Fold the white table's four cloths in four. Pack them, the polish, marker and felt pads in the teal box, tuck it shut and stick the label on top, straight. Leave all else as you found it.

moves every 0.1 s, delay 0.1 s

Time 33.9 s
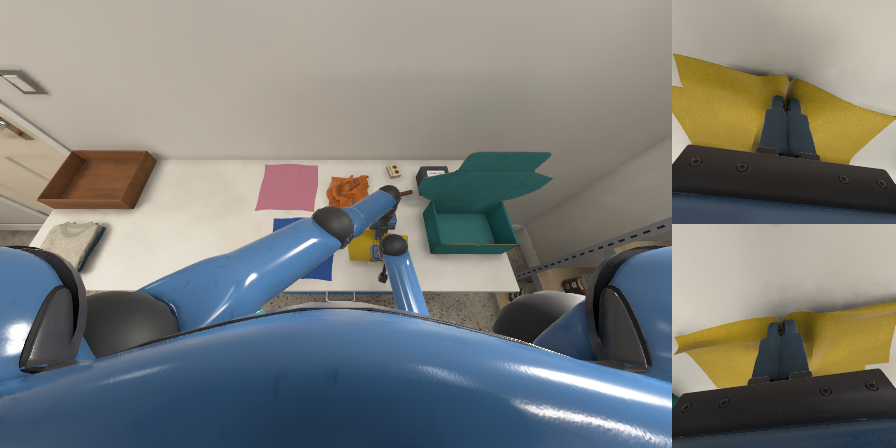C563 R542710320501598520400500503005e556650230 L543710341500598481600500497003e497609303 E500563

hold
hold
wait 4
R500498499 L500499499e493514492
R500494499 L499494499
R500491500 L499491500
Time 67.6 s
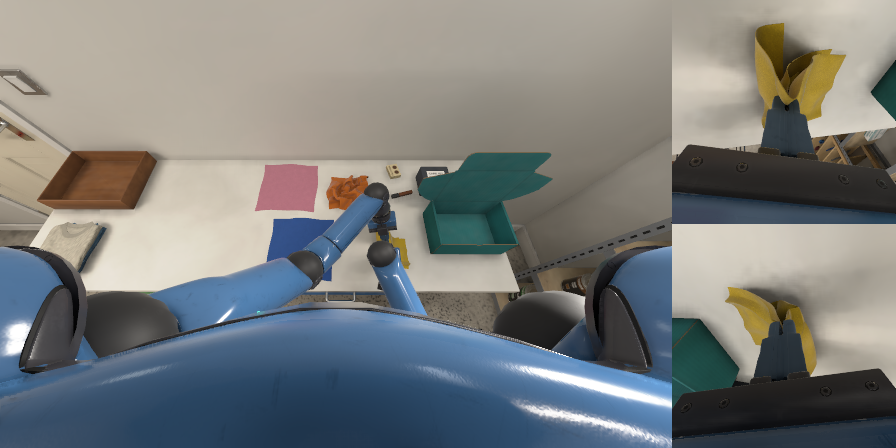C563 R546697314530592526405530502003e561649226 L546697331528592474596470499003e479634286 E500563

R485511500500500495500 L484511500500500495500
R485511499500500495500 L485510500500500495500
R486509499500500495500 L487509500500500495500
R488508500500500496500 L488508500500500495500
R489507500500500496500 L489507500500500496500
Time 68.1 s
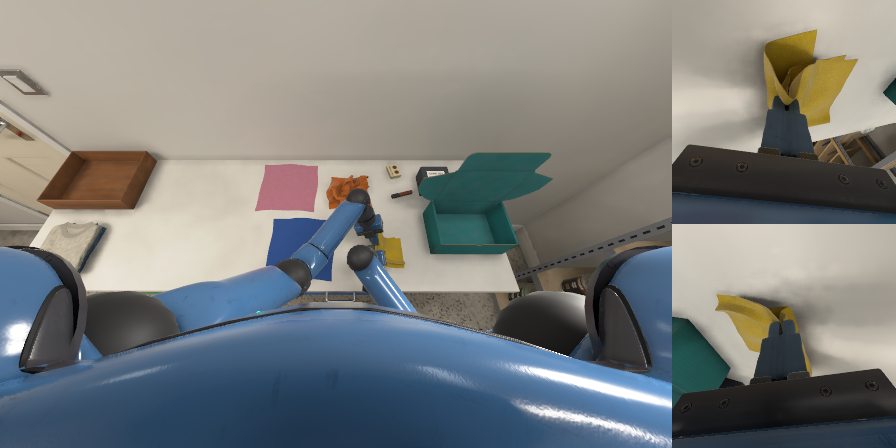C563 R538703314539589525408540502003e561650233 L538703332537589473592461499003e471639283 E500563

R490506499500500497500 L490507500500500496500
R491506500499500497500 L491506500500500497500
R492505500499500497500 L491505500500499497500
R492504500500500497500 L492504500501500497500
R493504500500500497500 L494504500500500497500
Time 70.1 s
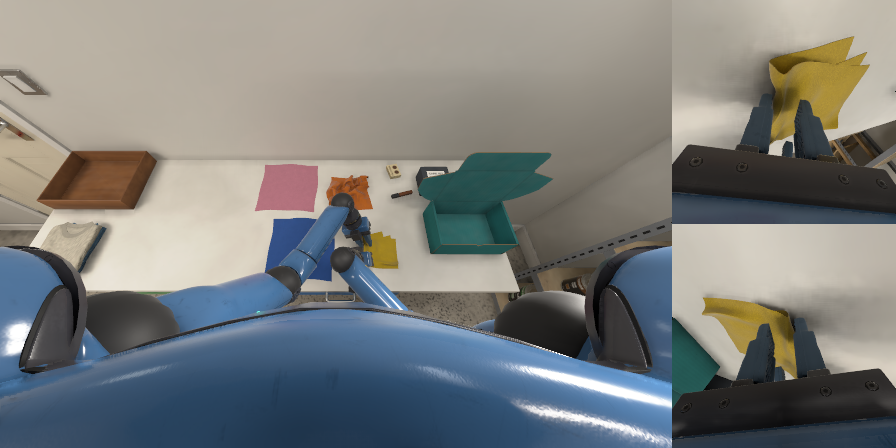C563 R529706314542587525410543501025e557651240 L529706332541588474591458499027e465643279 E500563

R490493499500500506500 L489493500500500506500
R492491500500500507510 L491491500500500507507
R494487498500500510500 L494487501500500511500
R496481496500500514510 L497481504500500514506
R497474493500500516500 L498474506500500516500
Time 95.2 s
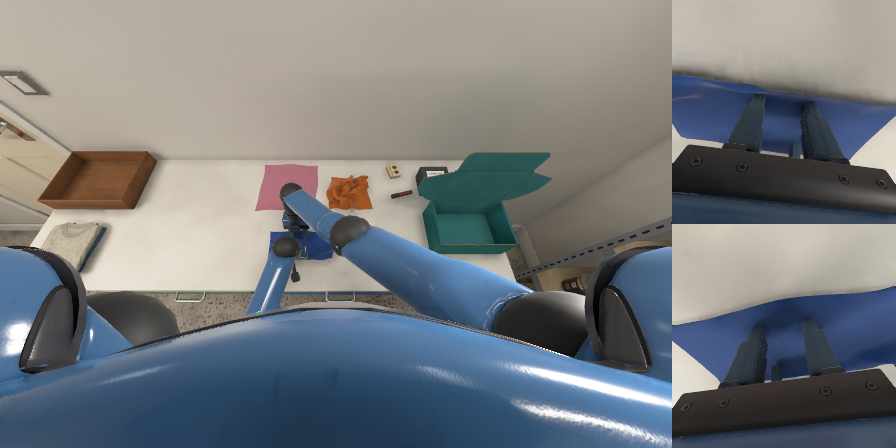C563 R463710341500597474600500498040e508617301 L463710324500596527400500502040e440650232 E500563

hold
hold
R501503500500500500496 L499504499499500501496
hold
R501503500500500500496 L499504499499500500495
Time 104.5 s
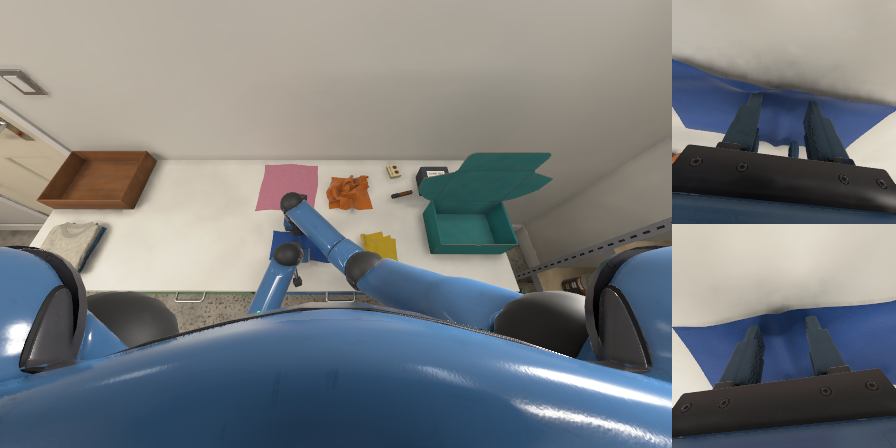C563 R465709344500600500600500498047e517634285 L465708323500594534400500502047e438649227 E500563

R502502500 L502501500
R500503500 L500503500
R499505500 L500505500
R500506500 L500506500500500500497
L500505500
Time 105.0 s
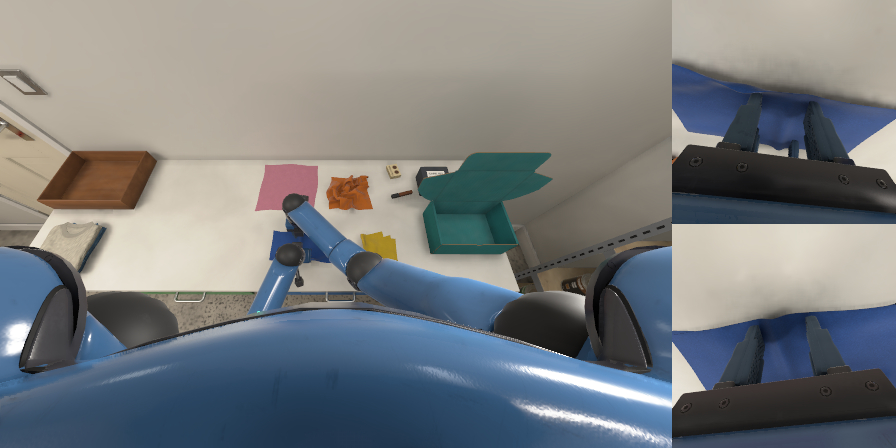C563 R466711344500600500600500498047e518634285 L466709323500594535400500502047e438649228 E500563

R500502500500500500497
R500502500500500500490
R500502500500500500490
R500502500500500500490
R500502500500500500505
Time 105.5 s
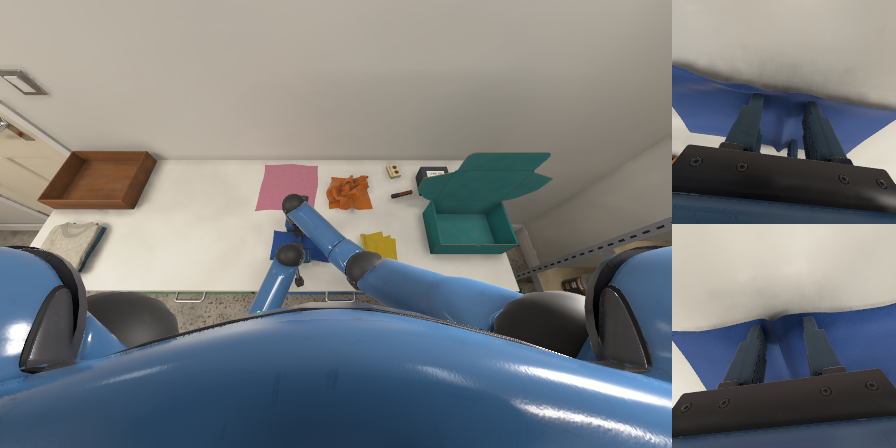C563 R466711344500600501600500498037e517634286 L466710323501594535400500502044e438649228 E500563

L499503499500500501503
hold
R501502499 L499504499499500500500
hold
hold
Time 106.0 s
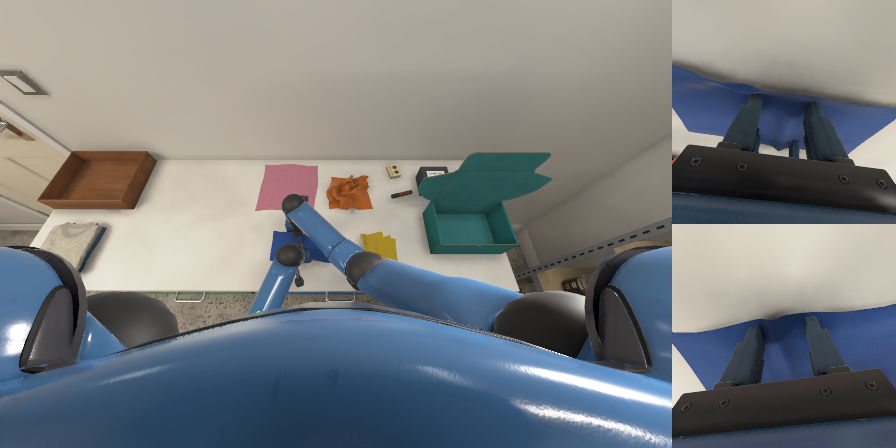C563 R466711344500600501600500498046e517634286 L466710323501594535400500501047e438649228 E500563

hold
R501502500499500500495 L500503499499500501495
hold
hold
hold
hold
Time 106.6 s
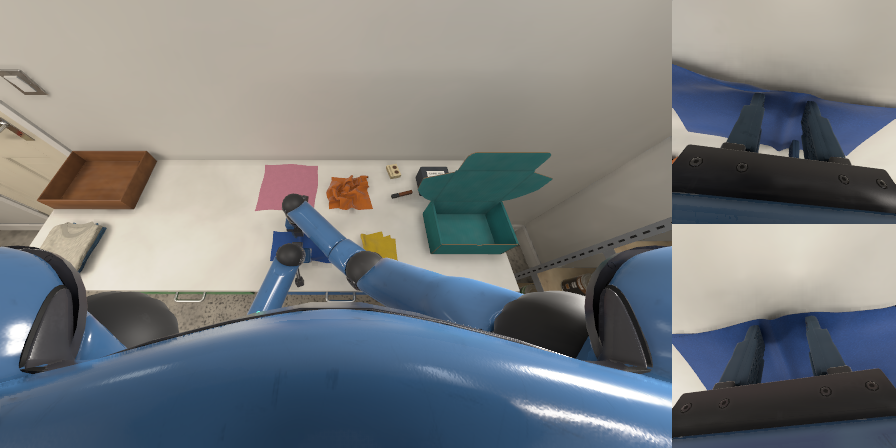C563 R466711344500600500600500498043e517634286 L466710323500594535400500501042e438649228 E500563

hold
R500502500500500500497 L499504499500500500496
hold
hold
hold
R500502500500500500495 L499504499499500501496
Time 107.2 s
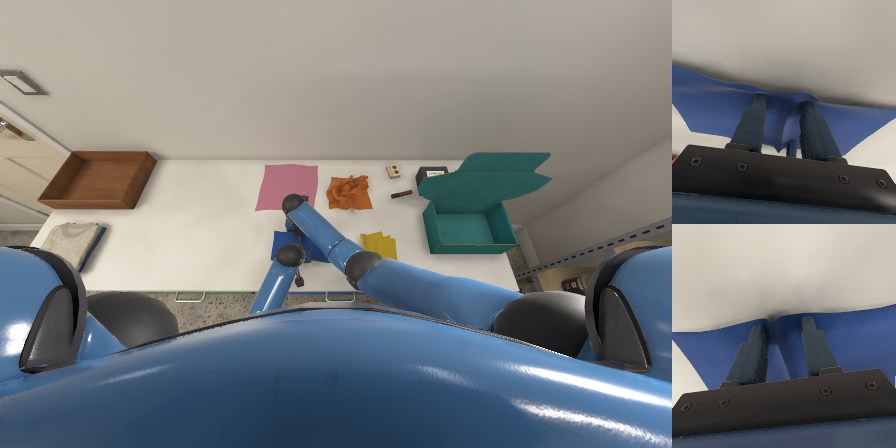C563 R466711344500600500600500498039e517634286 L466710323501594535400500501038e438649228 E500563

hold
hold
hold
R500502500499500500497 L499504499500500500496
R500502500499500500497
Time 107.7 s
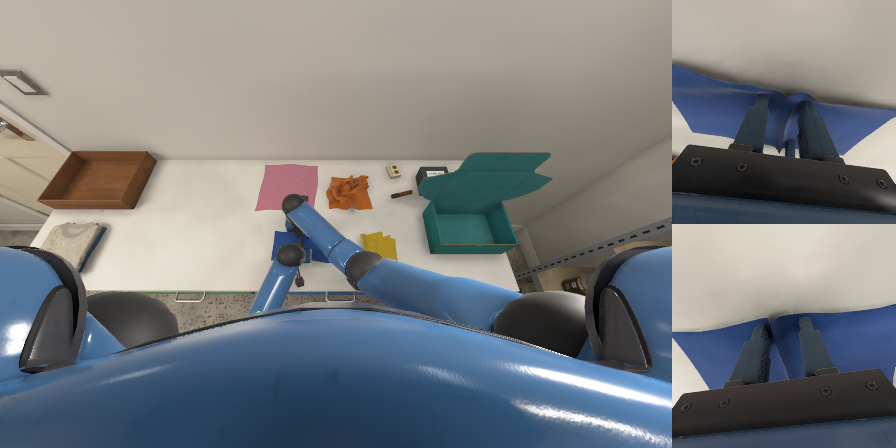C563 R466711344500600500600500498031e517634286 L466710323500594535400500501030e438649228 E500563

hold
hold
R500502500500500500495 L498504499499500501496
hold
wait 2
R500502499500500500496 L499504499499500500496
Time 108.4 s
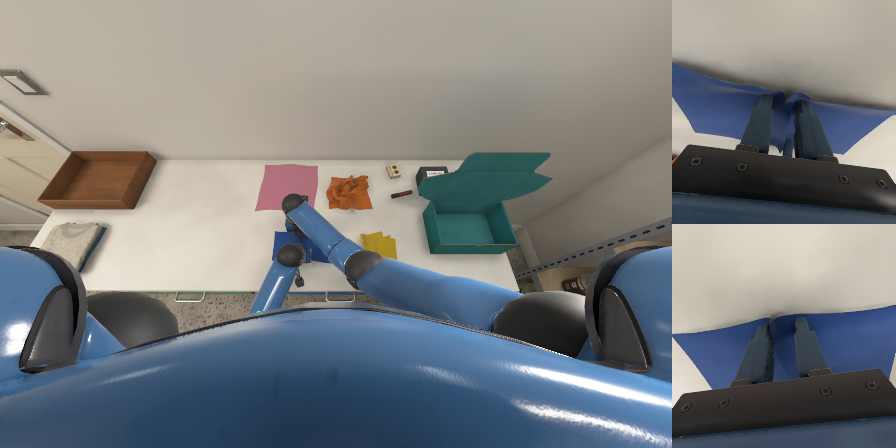C563 R466711344500600500600500498026e517634286 L466710323500594535400500501027e437649228 E500563

hold
hold
R501502500
R501502500500500500496 L499503499499500501496
hold
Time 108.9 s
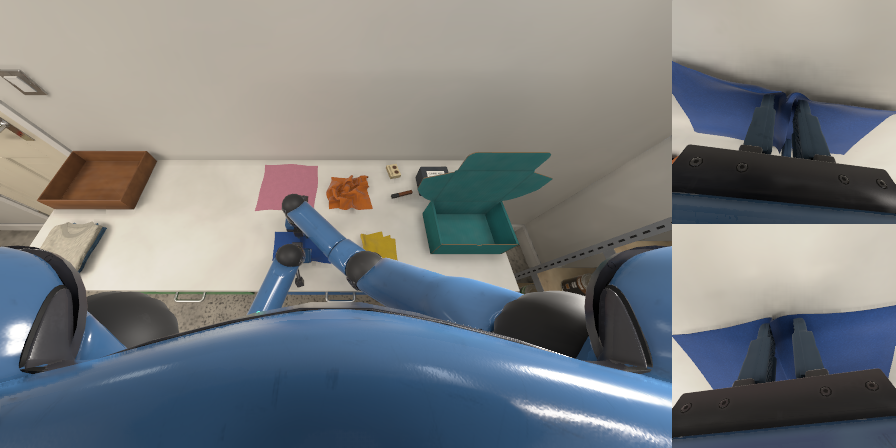C563 R466711344500600500600500498019e517634286 L466710323501594535400500501019e438649228 E500563

L499504500
hold
R500502500499500500496 L499503499500500500496
hold
hold
hold
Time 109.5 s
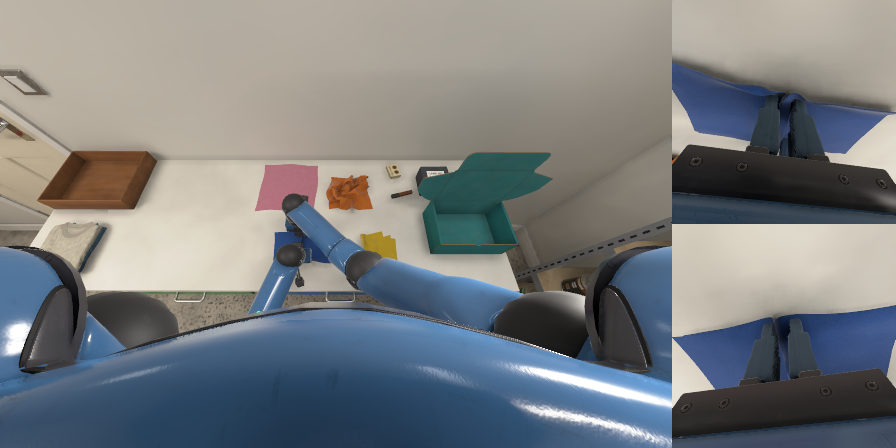C563 R466711344500600500600500498016e517634286 L466710323500594535400500501016e438649228 E500563

R500502500500500500496 L499504499499500500495
hold
hold
hold
R501502500500500500497 L499503500500500501496
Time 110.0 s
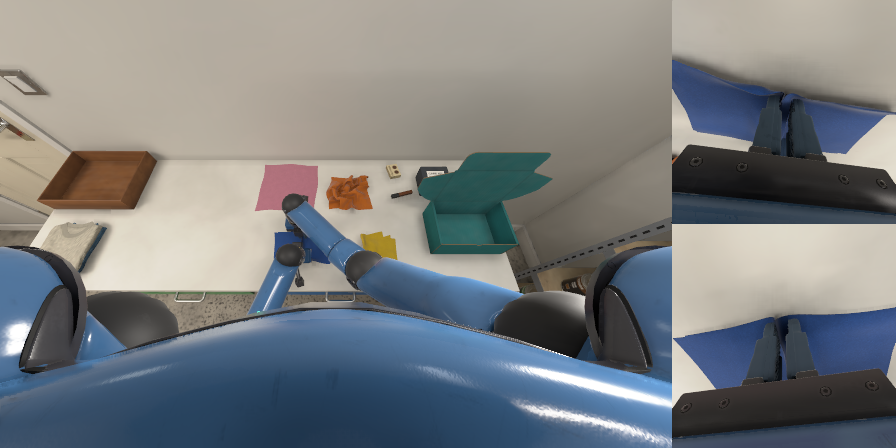C563 R466711344500600500600500498012e517634286 L466710323501594535400500501013e438649228 E500563

R501502500500500500497
L499504499
L499504499499500500500
R501503499500500500497 L499504499499500500494
L499504499499500500494
R501502500500500500505 L499503499499500500497
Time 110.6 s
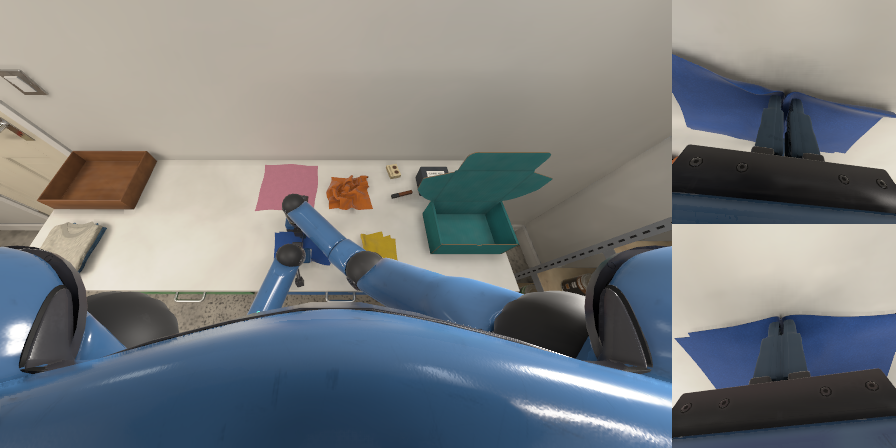C563 R466711344500600500600500499003e517634286 L466710323500594535400500501010e438649228 E500563

hold
R501502500499501500495 L500504500500500500495
hold
hold
hold
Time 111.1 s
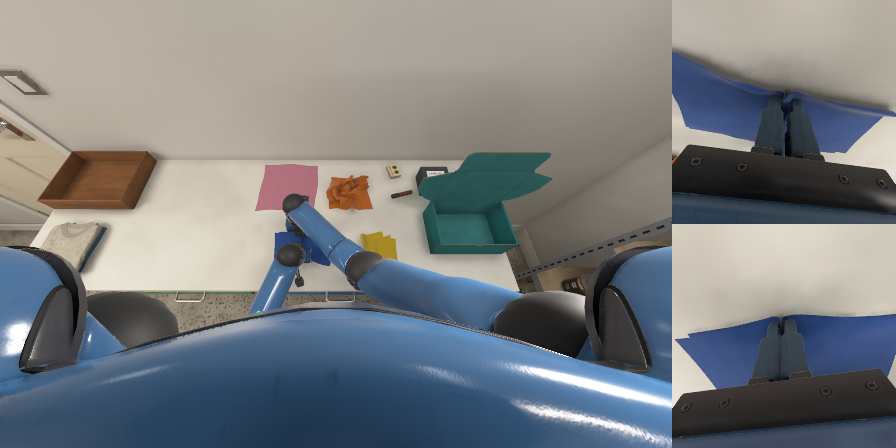C563 R466711344499600500600501498002e518634286 L466710323500594535400500501010e438649228 E500563

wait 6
R500501500
R500501500500500499510
R500500500500500499507
R500500500500500500500
hold
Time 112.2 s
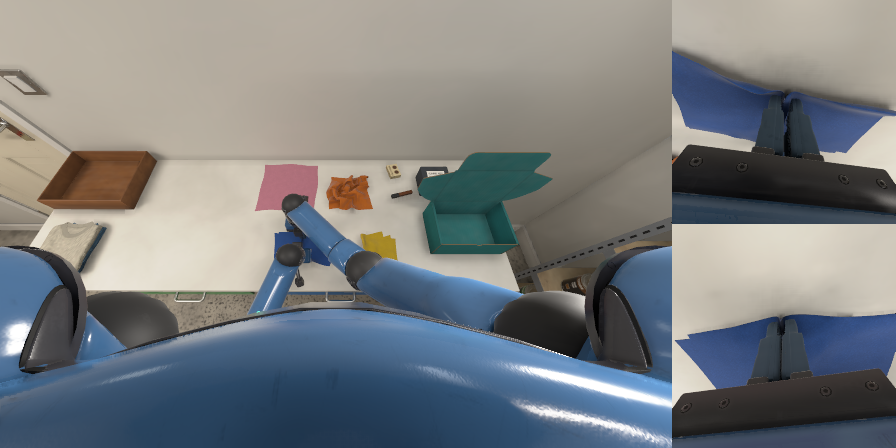C563 R466711344500600500600500498012e517634286 L466710323500594535400500501009e438649228 E500563

hold
hold
R500501501500500500497
hold
R500500500500500500506
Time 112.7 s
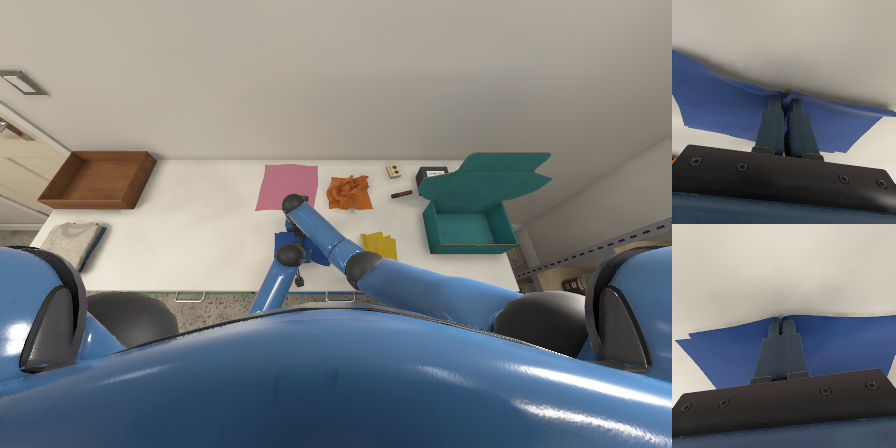C563 R466711344500600500600500498002e517634286 L466710323500594535400500501009e438649228 E500563

hold
hold
hold
R500500501500500500508
hold
R500501501500500500508
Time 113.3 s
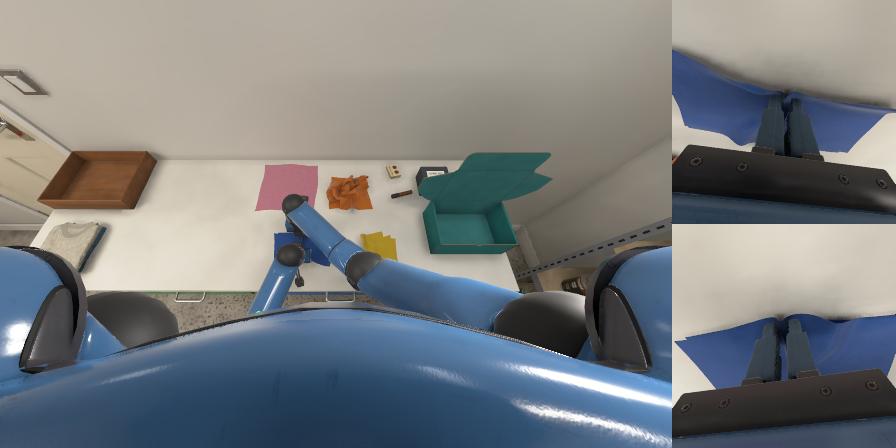C563 R466711344500600500600500498015e517634286 L466710323500594535400500501009e438649228 E500563

hold
R500500500500500500507
hold
R500500500500500500507
hold
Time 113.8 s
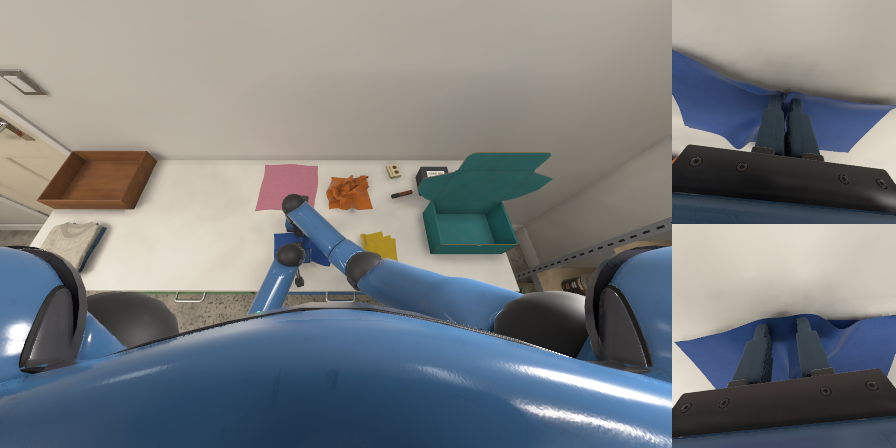C563 R466711344500600500600500498029e517634286 L466710323500594535400500501009e438649228 E500563

R500500501500500500508
hold
R500500501500500500503 L499503499
R500499500 L499502499
R500498500500500500503 L500501500
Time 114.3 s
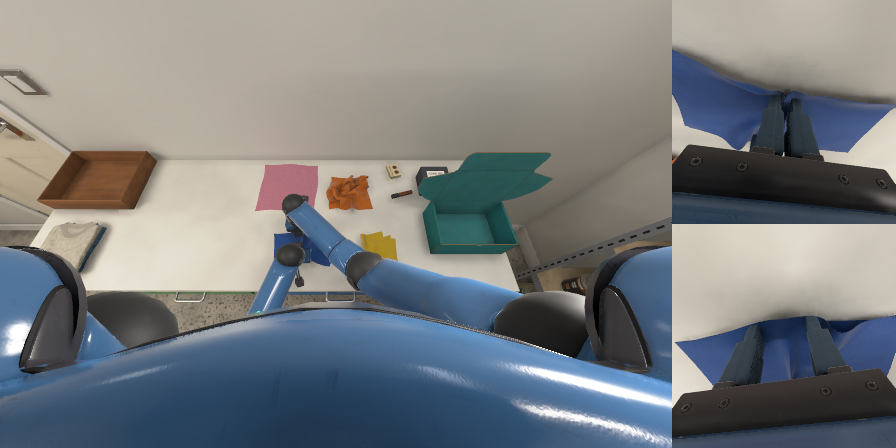C563 R466711344500600500600500498047e517634286 L466710323500594535400500501009e438649228 E500563

R500495500 L500498500
R500493500500500500503 L500495500
R500492500 L500492501
R500491500500500500503 L500490501
R501490500 L500489501
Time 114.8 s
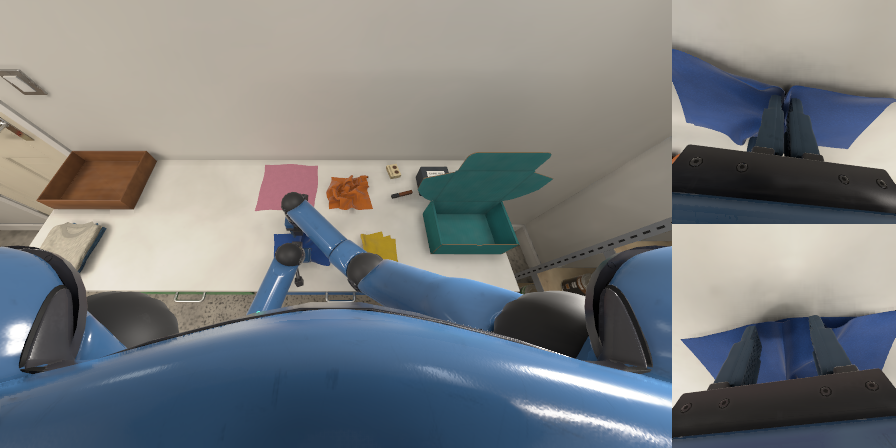C563 R466708344500600501600500498053e518635285 L466708323500594535400500501009e438649227 E500563

R501491500 L500490500
R500495499 L500494500
hold
hold
hold
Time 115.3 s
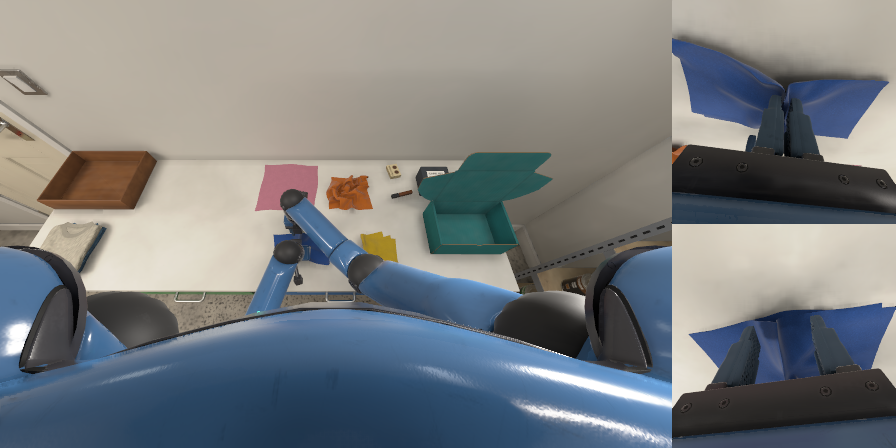C563 R466704344500600500600500498056e519635284 L466704323500594535400500501009e438649228 E500563

R500504497500500500503
R500509494500500500504
R500511494
R499509497
R499507499
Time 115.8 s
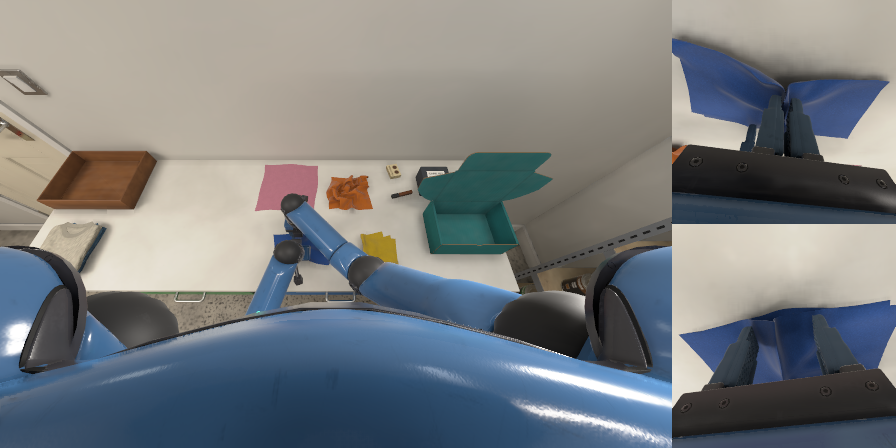C563 R466708342500600500600500498060e519636283 L466704323500594535400500501009e438649228 E500563

R500506500
R500505500
R500505500
hold
R500501499
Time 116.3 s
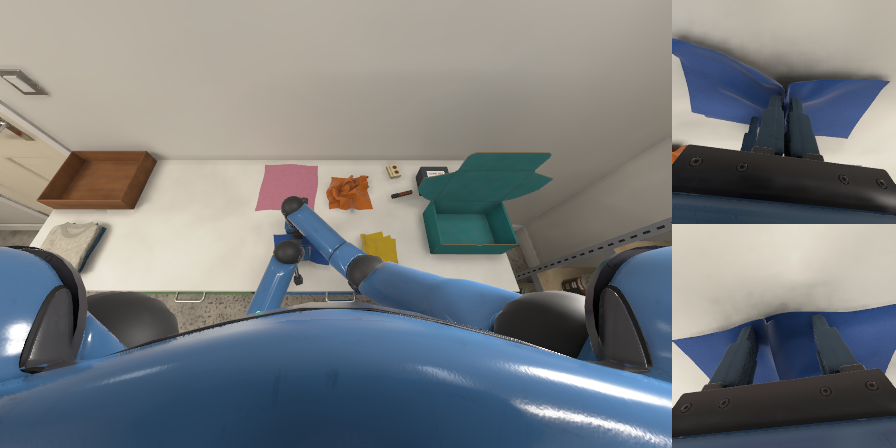C563 R466711342500600500600500498060e518635284 L466704323500594535400500501009e438649228 E500563

hold
hold
R500501499499500500495
hold
hold
hold
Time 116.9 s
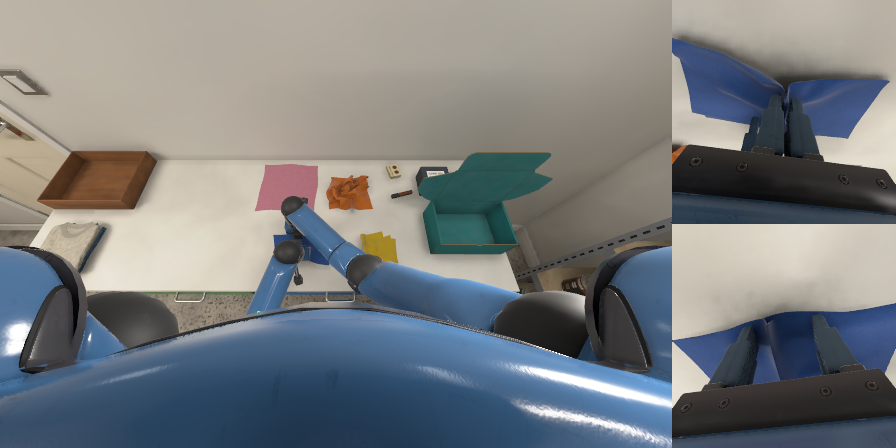C563 R466711342500600500600500498060e518635284 L466704323500594535400500501009e438649228 E500563

hold
hold
R501501500500500500496
hold
hold
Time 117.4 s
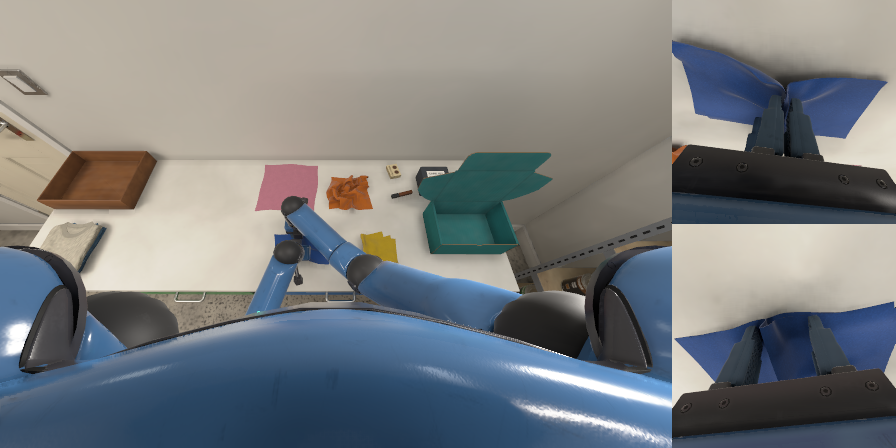C563 R466711342500600500600500498052e518635284 L466704323500594535400500501009e438649228 E500563

R500501500500500500496
hold
hold
R501501499500500500496
hold
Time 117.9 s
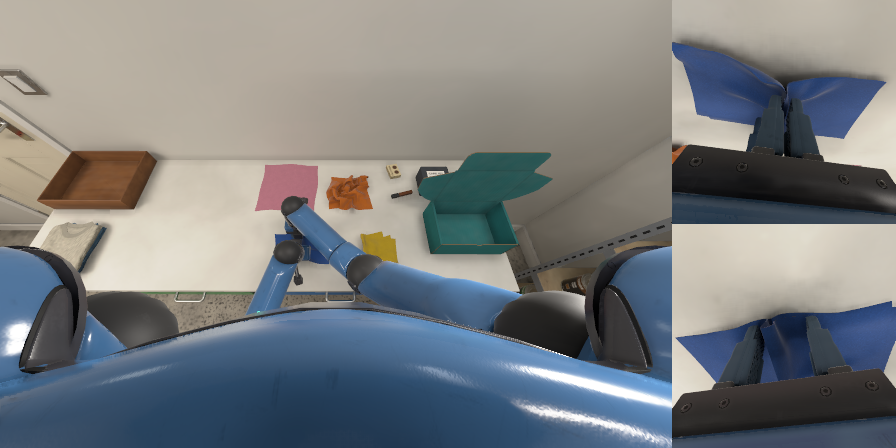C563 R466711342500600500600500498048e518635284 L466704323500594535400500501009e438649228 E500563

R500501500
hold
hold
R500501499500500500496
hold
hold
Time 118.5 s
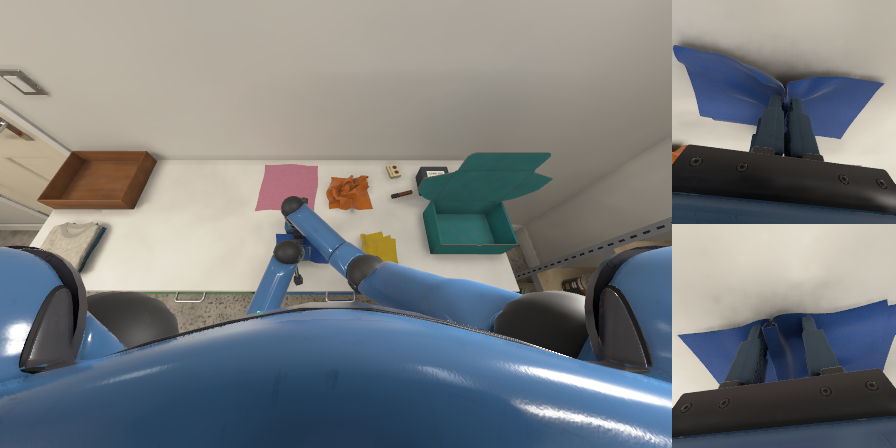C563 R466711342500600500600500498040e518635284 L466704323500594535400500501009e438649228 E500563

R501501500500500500496
hold
hold
R500501500499500500496
hold
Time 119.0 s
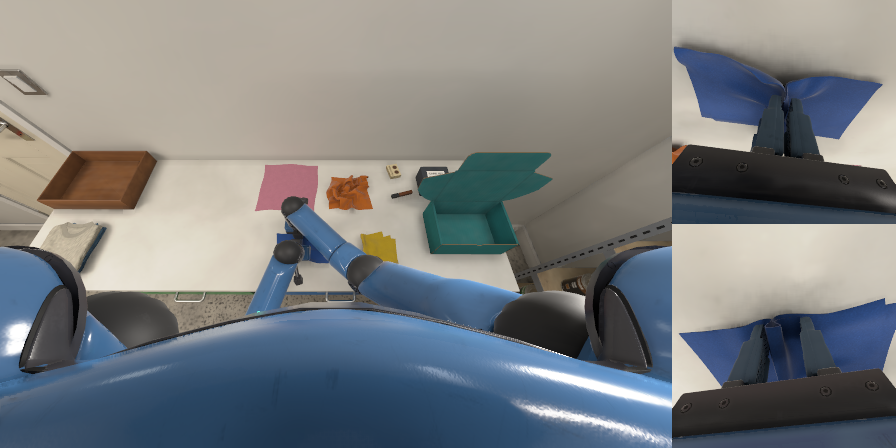C563 R466711342500600501600500498036e518635284 L466704323500594535400500501009e438649228 E500563

hold
hold
R500501499500500500496
hold
hold
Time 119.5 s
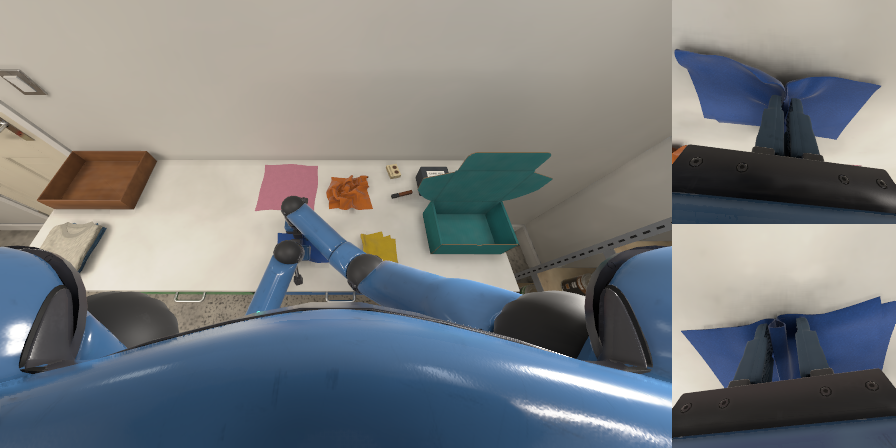C563 R466711342500600500600500498028e518635284 L466704323500594535400500501009e438649228 E500563

R501501500
R501501500500500500495
hold
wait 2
R500501499500500500496
hold
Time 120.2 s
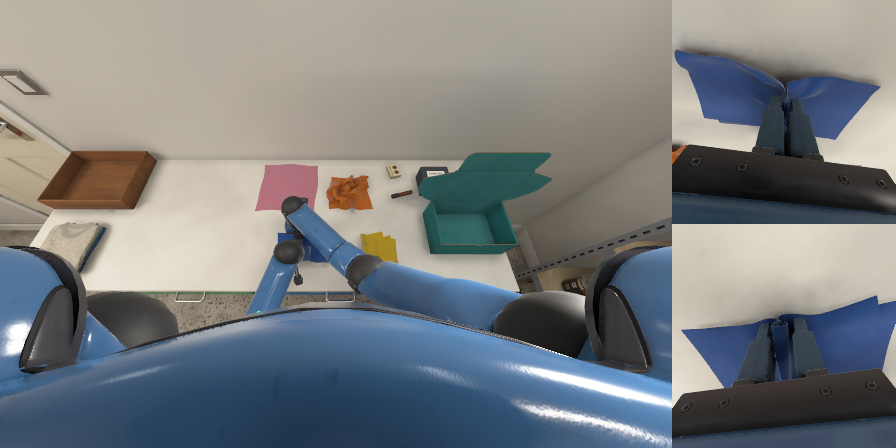C563 R466711342500600500600500498023e518635284 L466704323500594535400500501009e438649228 E500563

hold
hold
R501501500500499500496
hold
hold
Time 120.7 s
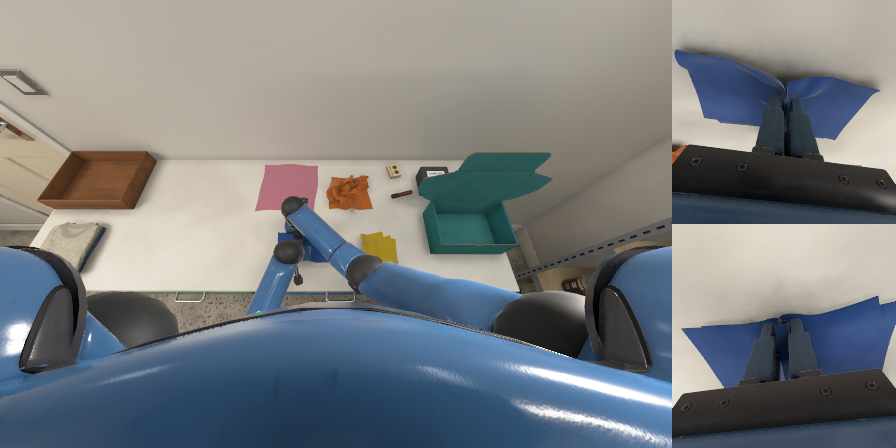C563 R466711342500600501600500499016e518635284 L466704323500594535400500501009e438649228 E500563

hold
R500501499499501500495
hold
R501501500500500500500
hold
R501501500500500500497
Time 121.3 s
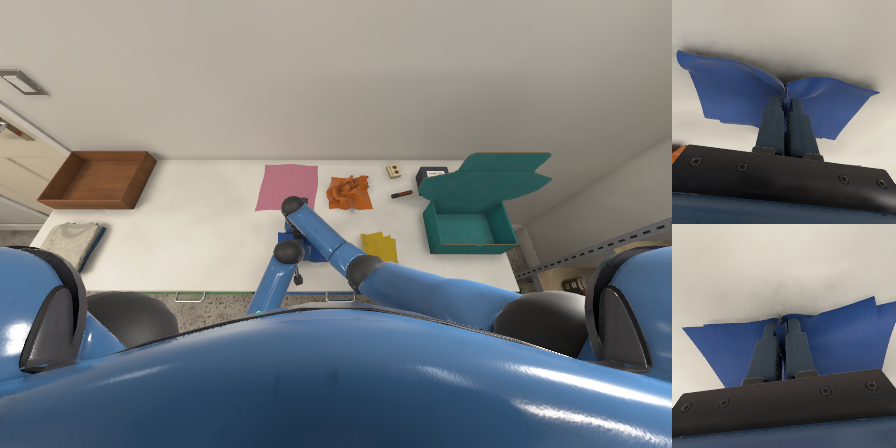C563 R466711342500600500600501498012e518635284 L466704323500594535400500501009e438649228 E500563

hold
hold
hold
R501502500500500499497
hold
R501503499
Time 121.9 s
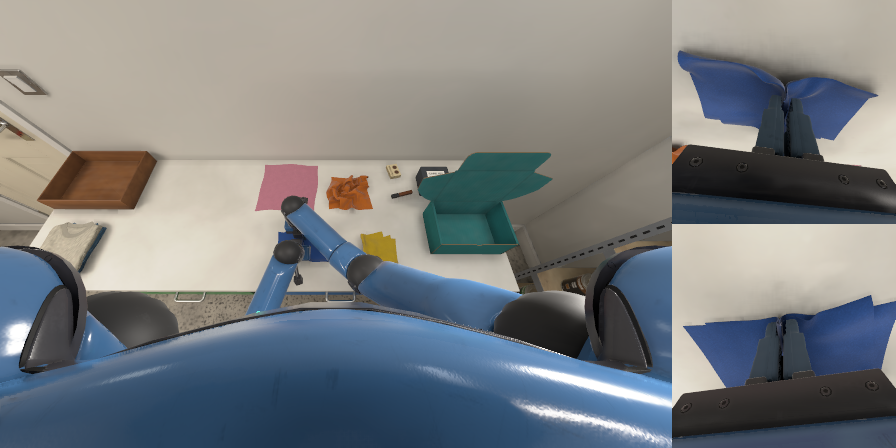C563 R466710342500600500600500498008e518635284 L466704323500594535400500501009e438649228 E500563

hold
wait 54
R501503499499500500505
hold
R501503500500500500509
hold
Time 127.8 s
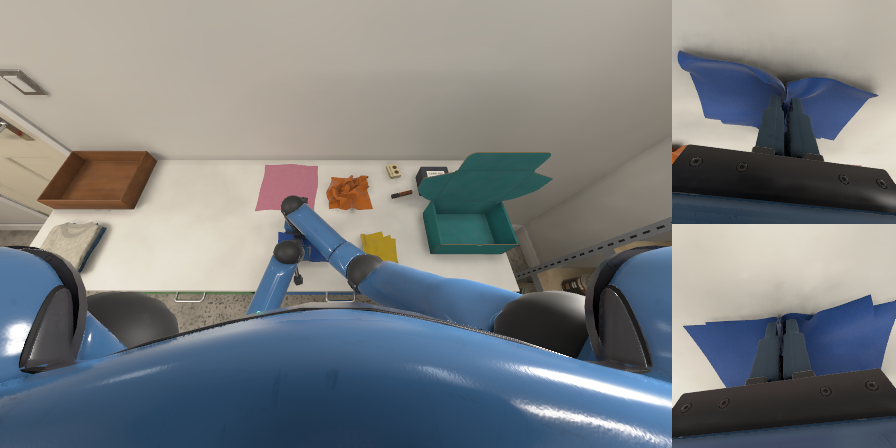C563 R466710342500600500600500498008e518635284 L466704323500594535400500501009e438649228 E500563

R501503499
hold
R500501500500500500507
hold
hold
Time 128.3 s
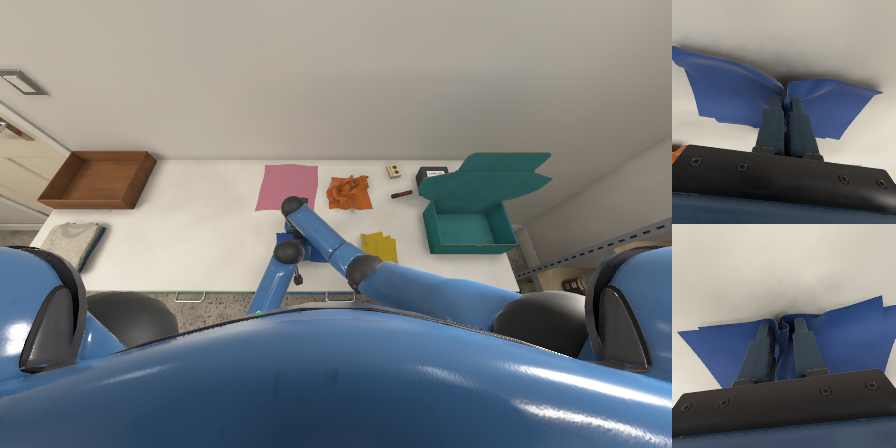C563 R466711342500600500600500498024e518635284 L466704323500594535400500501009e438649228 E500563

hold
R501501500500500500507
hold
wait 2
R500501499500500500507
hold
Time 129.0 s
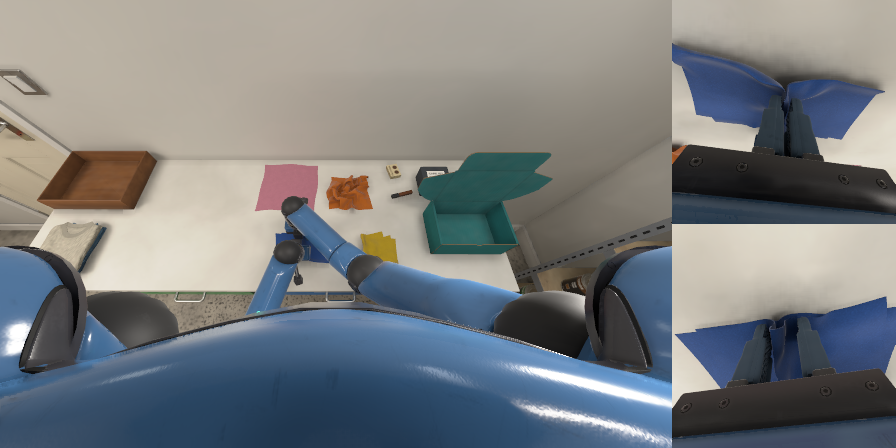C563 R466711342500600501600500498037e518635284 L466704323500594535400500501009e438649228 E500563

hold
hold
R501501500499500500507
hold
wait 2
R500502500500500500507
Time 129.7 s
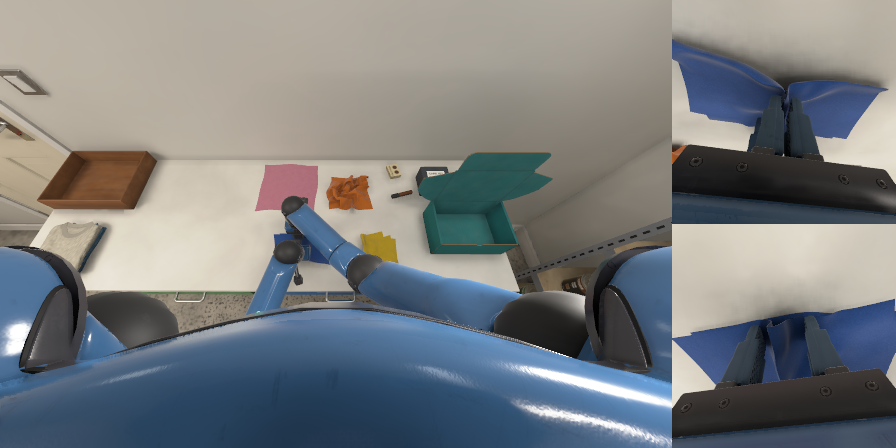C563 R466711342500600500600500498044e518635284 L466704323500594535400500501009e438649228 E500563

hold
hold
hold
R501501499500500500507
hold
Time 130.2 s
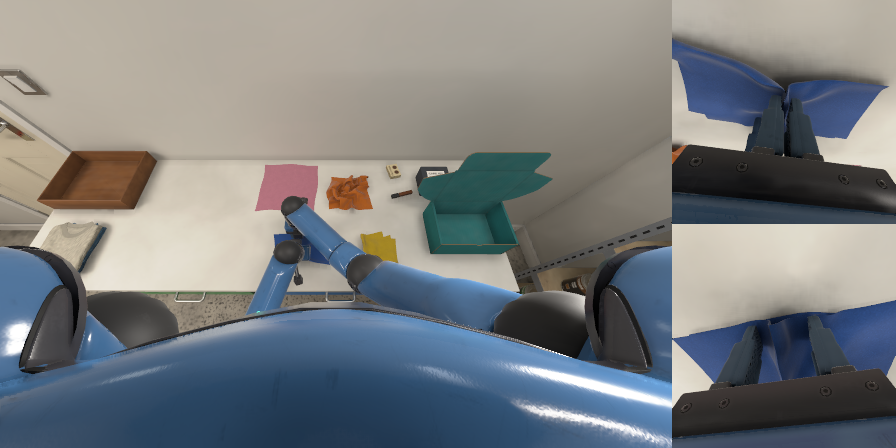C563 R466711342500600500600500498057e518635284 L466704323500594535400500501009e438649228 E500563

hold
hold
R500502500500500500508
hold
hold
hold
